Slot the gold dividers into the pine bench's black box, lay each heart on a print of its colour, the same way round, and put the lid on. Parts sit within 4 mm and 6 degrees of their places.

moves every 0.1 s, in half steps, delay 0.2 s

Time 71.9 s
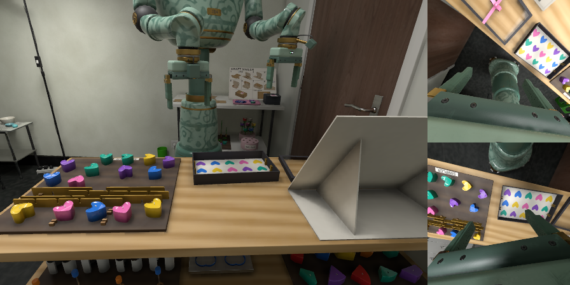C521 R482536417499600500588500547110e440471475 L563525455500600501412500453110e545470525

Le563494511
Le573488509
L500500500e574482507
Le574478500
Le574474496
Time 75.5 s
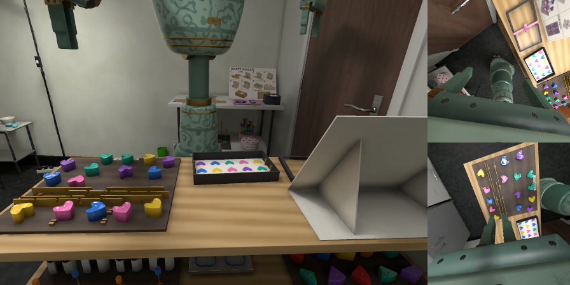C521 R426500372500600500499500600016e404460439 L588483476500600500434500425110e612434544

R500544500e490536497 L498544501e504536499
R500542500e490534497 L500540500e504534499
R500542500e490534497 L501542502e502536499
R500540500e490534497 L501542502e502536499
R500538500e490534497 L500538500e504534499
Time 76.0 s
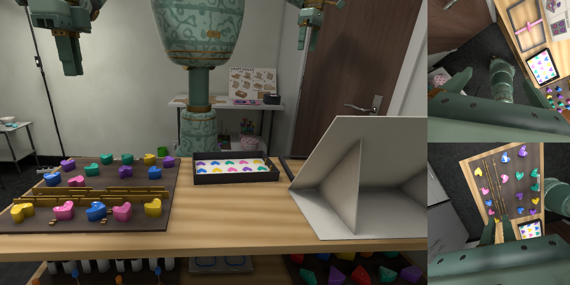C521 R426512372500600500499500600016e402467439 L588494476500600500434500425110e613442544

R501540502e490534497 L500540500e504536499
R501544502e493536499 L500544500e502538499
R498542501e493534499 L501542502e502538499
R498540501e492534497 L499540503e502536499
R500538500e492534497 L498538501e504536499
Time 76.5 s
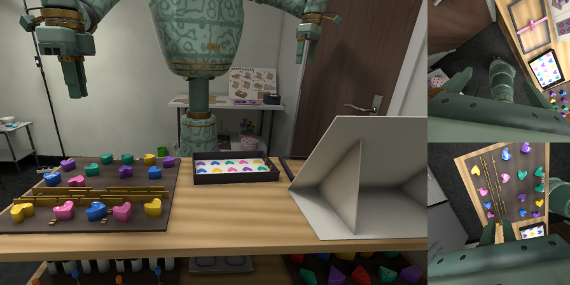C521 R427523372500600500499500600016e400477438 L588506476500600500434500425110e613452544

R500542500e492536497 L500542500e503538497
R500540500e492536497 L500542500e503538497
R501542502e492536497 L498542501e503540497
R501540502e492536497 L498540501e504540499
R498542501e492536497 L501542502e502538499
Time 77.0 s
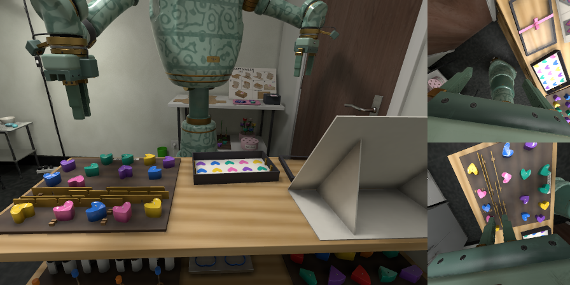C521 R426534372500600500499500600016e397486438 L588517476500600500434500425110e614462543

R498546501e494536496 L501546502e502540499
R500542500e494534496 L500540500e503538497
R500540500e494534496 L500542500e503538497
R500538500e492532497 L500538500e503536497
R501538502e492532497 L500538500e504536499
